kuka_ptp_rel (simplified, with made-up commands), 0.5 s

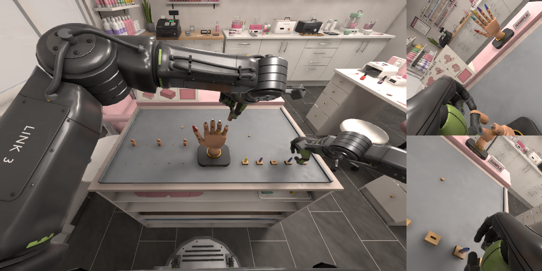R joints 91 87 -106 118 -125 51 -129, 435 -399 63, -1 0 -100, 100 -10 -1, 8, tips 17 30 106, 18 64 108, 6 43 74, -10 40 66, -21 39 59. L joints 116 -6 -99 85 71 -91 89, 489 -107 255, 15 18 -97, -99 -2 -16, 0, tips 18 -36 106, 19 -55 108, 6 -45 63, -10 -42 56, -22 -42 51. Torso joints 412. Base. Head -1 46. Camera 103 -6 543, 70 -1 -72, -2 -100 0

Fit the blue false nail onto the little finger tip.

R: PTP_REL {A1 0.14, A2 0.18, A3 0.10, A4 0.02, A5 0.31, A6 0.07, A7 -0.32}
R: GRIP(9.0)
L: PTP_REL {A1 -2.38, A2 -0.14, A3 0.54, A4 0.56, A5 -2.37, A6 -0.99, A7 0.73}
SET_torso({t1 -1.4})
